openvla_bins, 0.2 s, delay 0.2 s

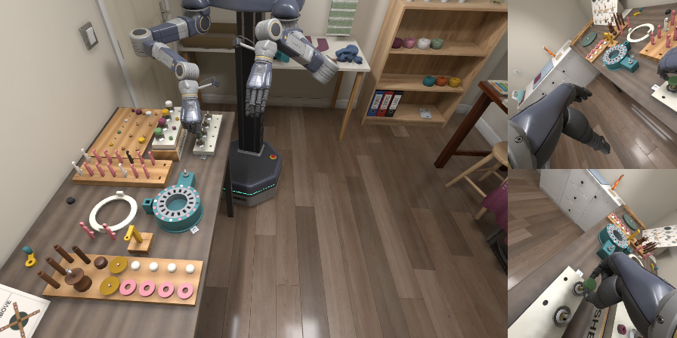R -222 -142 1091, -1 69 72, 13 71 -69, 11, tips 16 29 124, 15 66 125, 7 45 63, -10 43 56, -22 42 51. L 1 -230 959, -1 69 72, 27 -69 67, 96, tips 15 12 123, 21 -106 124, 4 -106 125, -13 -107 122, -28 -104 102. Base. Camera 1629, 1 -69 -72

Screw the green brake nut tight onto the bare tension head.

128 128 129 128 128 128 0 128 128 128 128 128 128 128 128 128 128 128 128 128 128 128 128 128 128 128 128 128 255 128 128 128 128 128 128 128 128 128 128 128 128 128 128 128 128 128 128
